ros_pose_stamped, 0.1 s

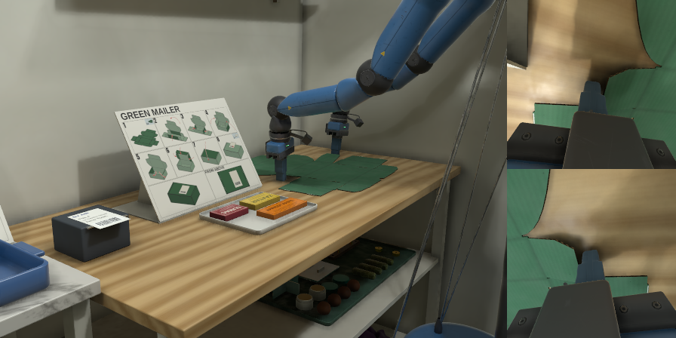R 605 -210 837, 3 13 -99, 8 -99 -13, 0. L 574 197 838, 4 -11 -99, 8 -99 12, 0. Base. Camera -332 1520 1255, 59 -77 -24, -79 -61 0
right_pose: {position: {x: 0.6048, y: -0.2105, z: 0.8369}, orientation: {x: -0.997, y: -0.038, z: -0.016, w: 0.065}}
right_gripper: {position: 0.0000}
left_pose: {position: {x: 0.5745, y: 0.1966, z: 0.8379}, orientation: {x: 0.997, y: 0.040, z: 0.018, w: 0.057}}
left_gripper: {position: 0.0000}
base: {forward: 0.0000, left: 0.0000, turn_left: 0.000}

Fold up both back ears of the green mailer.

right_pose: {position: {x: 0.6042, y: -0.2111, z: 0.8376}, orientation: {x: -0.997, y: -0.039, z: -0.017, w: 0.065}}
right_gripper: {position: 0.0004}
left_pose: {position: {x: 0.5734, y: 0.1971, z: 0.8378}, orientation: {x: 0.997, y: 0.040, z: 0.020, w: 0.057}}
base: {forward: -0.0001, left: 0.0000, turn_left: 0.000}
